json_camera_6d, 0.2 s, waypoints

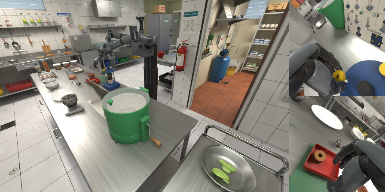R -594 -381 1566, 4 85 52, -81 33 -48, 40, tips 17 19 123, 26 75 125, 6 75 124, -13 40 66. L -357 -333 1343, 3 85 52, -58 -41 71, 21, tips 17 -27 123, 25 -65 125, 6 -64 124, -14 -43 56. Base. Camera 656, -3 -86 -51
{"right": {"position": [-0.594, -0.381, 1.566], "rotation": [0.578, 0.405, -0.708, -0.815, 0.325, -0.480], "gripper": 0.040, "thumb": [0.017, 0.019, 0.123], "index": [0.026, 0.075, 0.125], "middle": [0.006, 0.075, 0.124], "ring": [-0.013, 0.040, 0.066]}, "left": {"position": [-0.357, -0.333, 1.343], "rotation": [-0.817, 0.320, -0.480, -0.576, -0.412, 0.706], "gripper": 0.021, "thumb": [0.017, -0.027, 0.123], "index": [0.025, -0.065, 0.125], "middle": [0.006, -0.064, 0.124], "ring": [-0.014, -0.043, 0.056]}, "base": [0.000, 0.000, 0.000]}

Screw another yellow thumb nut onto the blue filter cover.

{"right": {"position": [-0.594, -0.380, 1.566], "rotation": [0.579, 0.404, -0.708, -0.815, 0.325, -0.480], "gripper": 0.040, "thumb": [0.017, 0.018, 0.123], "index": [0.026, 0.075, 0.125], "middle": [0.006, 0.075, 0.124], "ring": [-0.013, 0.040, 0.066]}, "left": {"position": [-0.357, -0.324, 1.348], "rotation": [-0.816, 0.319, -0.481, -0.577, -0.413, 0.705], "gripper": 0.007, "thumb": [0.020, -0.047, 0.117], "index": [0.024, -0.053, 0.121], "middle": [0.006, -0.054, 0.120], "ring": [-0.013, -0.043, 0.057]}, "base": [0.000, 0.000, 0.000]}
